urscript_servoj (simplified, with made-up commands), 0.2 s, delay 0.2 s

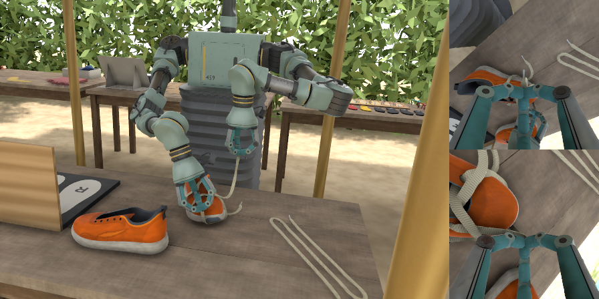R joints 55 0 -49 60 79 -92 47, 612 76 57, 15 43 -89, 91 30 30, 0, tips 0 -6 134, 7 5 134, -5 4 135. L joints 73 35 -72 116 127 -130 30, 436 144 169, 0 0 -100, 9 100 0, 0, tips 0 6 134, 6 -4 134, -6 -4 134. Torso joints 398. Base. Camera 1478 313 535, -93 -19 -32, -22 97 5
right: servoj([0.9645, 0.0024, -0.8515, 1.0497, 1.3848, -1.6033, 0.8156])
right: rq_move(255)
right: set_thumb([0.000, -0.006, 0.134])
right: set_index([0.007, 0.005, 0.134])
right: set_middle([-0.005, 0.004, 0.135])
left: servoj([1.2695, 0.6065, -1.2558, 2.0242, 2.2227, -2.2707, 0.5191])
left: rq_move(255)
left: set_thumb([0.000, 0.006, 0.134])
left: set_index([0.006, -0.004, 0.134])
left: set_middle([-0.006, -0.004, 0.134])
set_torso([0.398])
set_base([0.000, 0.000, 0.0000])

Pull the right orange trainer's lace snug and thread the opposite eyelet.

right: servoj([1.0164, -0.1000, -0.8823, 0.8412, 1.2758, -1.4738, 0.6531])
right: set_thumb([0.000, 0.000, 0.130])
right: set_index([0.000, 0.000, 0.129])
right: set_middle([0.003, -0.002, 0.128])
left: servoj([1.2985, 0.5699, -1.3235, 2.1409, 2.2196, -2.2260, 0.6587])
left: set_thumb([0.000, 0.000, 0.129])
left: set_index([-0.001, 0.001, 0.128])
left: set_middle([0.001, 0.001, 0.128])
set_base([0.000, 0.000, 0.0003])
